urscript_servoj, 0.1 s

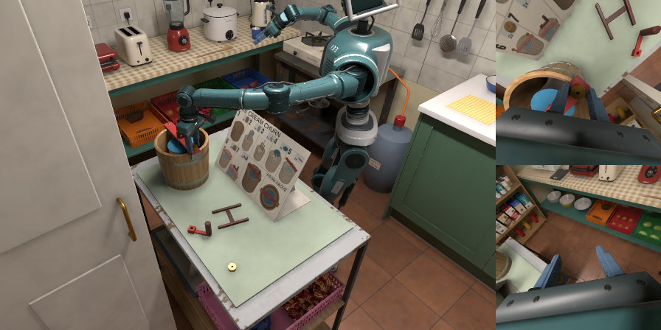R joints 84 72 -68 131 -124 77 60, 485 -272 1202, 77 0 -64, 0 -100 0, 65. L joints 93 42 -101 44 -82 86 167, 591 438 1050, 0 -1 -100, 24 97 -1, 34. Torso joints 491. Base. Camera 170 1417 1835, 16 -75 -64, -98 -21 0
servoj([1.4687, 1.2484, -1.1861, 2.2942, -2.1559, 1.3505, 1.0547]) # right
rq_move(104) # right
servoj([1.6293, 0.7392, -1.7589, 0.7595, -1.4266, 1.5025, 2.9092]) # left
rq_move(176) # left
set_torso([0.491])
set_base([0.000, 0.000, 0.0000])

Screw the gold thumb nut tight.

servoj([1.4689, 1.2473, -1.1862, 2.2940, -2.1562, 1.3513, 1.0551]) # right
servoj([1.6288, 0.7386, -1.7584, 0.7577, -1.4265, 1.5026, 2.9043]) # left
rq_move(255) # left
